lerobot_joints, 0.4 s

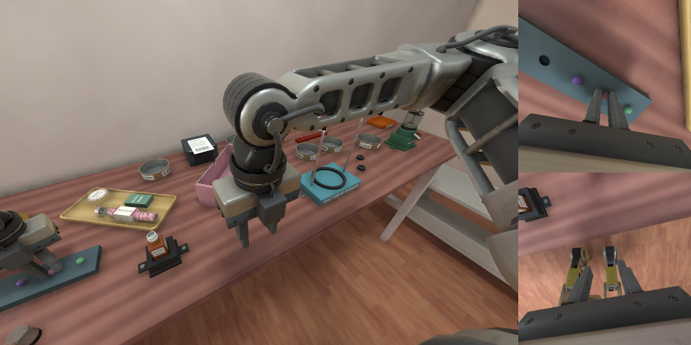R joints 109 35 -94 128 -74 85 -98, 300 -90 173, 0 0 -100, 18 -98 0, 43. L joints 97 60 -114 94 -87 72 -119, 455 337 32, 0 0 -100, 47 -88 0, 12. Torso joints 363. Base. Camera 121 -29 448, 74 -26 -62, -33 -94 0
{"right_j1.pos": 109.0, "right_j2.pos": 35.4, "right_j3.pos": -94.5, "right_j4.pos": 128.5, "right_j5.pos": -73.6, "right_j6.pos": 85.5, "right_j7.pos": -98.5, "right_grip.pos": 39, "left_j1.pos": 97.4, "left_j2.pos": 59.8, "left_j3.pos": -114.3, "left_j4.pos": 94.2, "left_j5.pos": -87.4, "left_j6.pos": 72.0, "left_j7.pos": -119.0, "left_grip.pos": 11, "t1.pos": 362.5, "forward.pos": 0.0, "left.pos": 0.0, "turn_left.pos": 0.0}

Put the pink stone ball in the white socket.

{"right_j1.pos": 109.0, "right_j2.pos": 35.5, "right_j3.pos": -94.4, "right_j4.pos": 128.5, "right_j5.pos": -73.5, "right_j6.pos": 85.5, "right_j7.pos": -98.5, "right_grip.pos": 39, "left_j1.pos": 103.8, "left_j2.pos": 60.5, "left_j3.pos": -114.7, "left_j4.pos": 96.4, "left_j5.pos": -84.4, "left_j6.pos": 77.0, "left_j7.pos": -118.4, "left_grip.pos": 8, "t1.pos": 362.1, "forward.pos": -0.1, "left.pos": -0.1, "turn_left.pos": 0.0}
